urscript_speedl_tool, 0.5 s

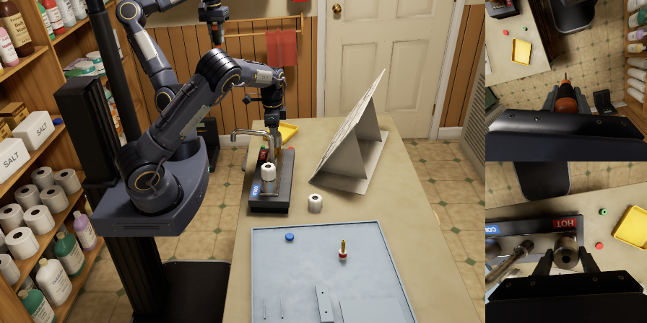R 40 734 1200, 0 100 0, 16 0 99, 50. L -148 486 1567, 0 100 -1, -90 1 43, 29. Base. Camera 867, -6 57 82, 100 10 0

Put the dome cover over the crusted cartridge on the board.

speedl(in_tool([-0.001, -0.028, -0.176, 0.00, 0.00, 0.00]), a=5) # right
rq_move(161) # right
speedl(in_tool([0.000, 0.000, 0.000, 0.00, 0.00, 0.00]), a=5) # left
rq_move(255) # left
set_base([0.000, 0.000, 0.000])
